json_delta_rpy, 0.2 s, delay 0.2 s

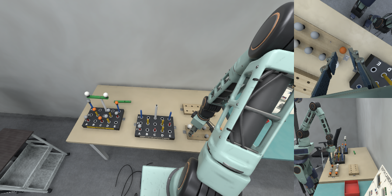R 348 -135 74, 0 0 -100, -70 72 0, 38. Base. Camera -1 140 758, 67 5 -74, 7 -100 0

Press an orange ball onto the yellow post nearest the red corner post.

{"arm": {"position": {"x": 0.0, "y": -0.1, "z": -5.1}}}
